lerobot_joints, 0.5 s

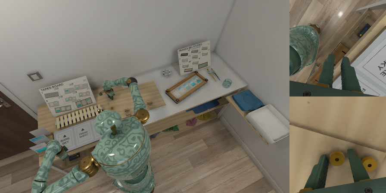R joints -64 145 50 76 132 -74 140, 595 -287 21, -1 0 -100, 100 5 -1, 36. L joints 78 82 -53 139 143 -127 13, 343 328 146, 0 0 -100, 100 2 0, 14. Torso joints 247. Base. Camera -324 152 1382, 40 -41 -82, -73 -69 -1
{"right_j1.pos": -64.4, "right_j2.pos": 145.2, "right_j3.pos": 50.0, "right_j4.pos": 75.7, "right_j5.pos": 132.0, "right_j6.pos": -74.4, "right_j7.pos": 139.6, "right_grip.pos": 33, "left_j1.pos": 78.0, "left_j2.pos": 81.5, "left_j3.pos": -53.0, "left_j4.pos": 138.7, "left_j5.pos": 142.7, "left_j6.pos": -126.9, "left_j7.pos": 13.2, "left_grip.pos": 13, "t1.pos": 247.3, "forward.pos": 0.0, "left.pos": 0.0, "turn_left.pos": 0.0}

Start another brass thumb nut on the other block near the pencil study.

{"right_j1.pos": -64.8, "right_j2.pos": 145.2, "right_j3.pos": 49.9, "right_j4.pos": 75.6, "right_j5.pos": 131.4, "right_j6.pos": -73.7, "right_j7.pos": 139.4, "right_grip.pos": 0, "left_j1.pos": 78.1, "left_j2.pos": 81.4, "left_j3.pos": -53.0, "left_j4.pos": 138.6, "left_j5.pos": 142.8, "left_j6.pos": -127.1, "left_j7.pos": 13.3, "left_grip.pos": 13, "t1.pos": 247.2, "forward.pos": 0.0, "left.pos": 0.1, "turn_left.pos": 0.0}
